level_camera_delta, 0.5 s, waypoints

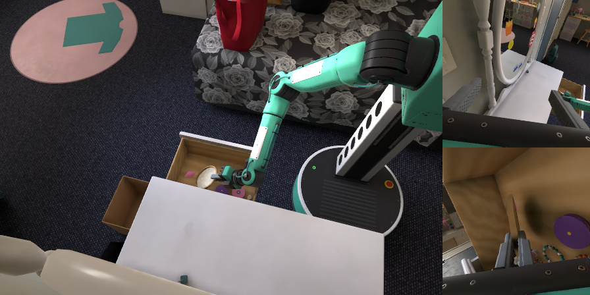R -74 1160 480, -75 60 26, 55 80 -25, 8. L 524 481 59, -90 41 -18, -17 6 98, 110. Camera 1828, -3 88 48, 100 4 0

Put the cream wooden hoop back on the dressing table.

R513462496509500526492 L500500500500500500500
